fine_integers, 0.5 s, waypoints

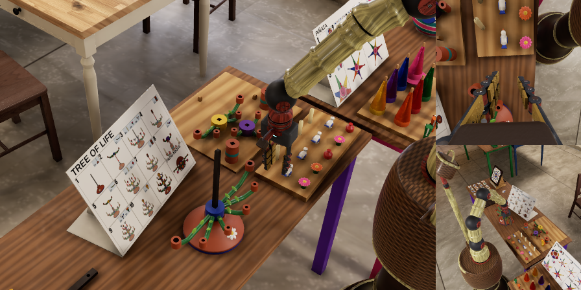R 419 296 161, 2 -13 -99, -99 -17 1, 36. Base. Camera -284 1311 1387, 49 -53 -69, -71 -71 4
41907,29568,16150,23353,-19622,1454,3647,0,0,0

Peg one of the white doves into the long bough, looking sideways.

44015,19671,12607,24048,-20191,19,3648,11,5,0
